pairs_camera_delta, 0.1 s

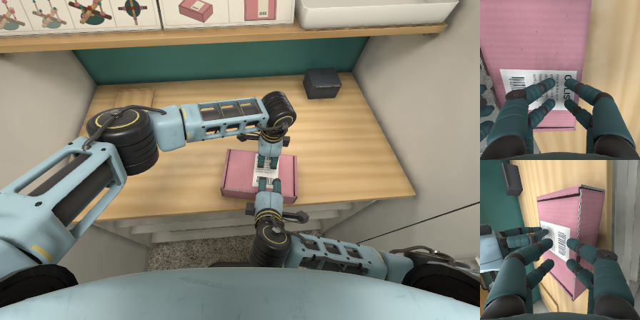R 77 80 590, 10 -37 92, -8 92 38, 19, tips 19 -17 131, 19 17 131, -19 18 131, -19 -17 131. L 83 -3 659, 0 47 88, 11 -88 47, 13, tips 19 15 131, 19 -15 131, -19 -15 131, -19 15 131. Base. Head 0 60. Camera 648, 0 -51 -86

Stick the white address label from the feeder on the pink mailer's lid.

R: position x=+11 y=+27 z=-18 rotation rx=-8.4 ry=-1.2 rz=+0.1 grip=+1 thumb thumb_x=+0 thumb_y=+0 thumb_z=+0 index index_x=+0 index_y=+0 index_z=+0 middle middle_x=+0 middle_y=+0 middle_z=+0 ring ring_x=+0 ring_y=+0 ring_z=+0 | L: position x=+0 y=+1 z=+3 rotation rx=+0.3 ry=+0.2 rz=+0.0 grip=+5 thumb thumb_x=+0 thumb_y=+0 thumb_z=+0 index index_x=+0 index_y=-5 index_z=+2 middle middle_x=+0 middle_y=-5 middle_z=+2 ring ring_x=+0 ring_y=+0 ring_z=+0 | base forward=+0 left=+0 turn_left=+0.0
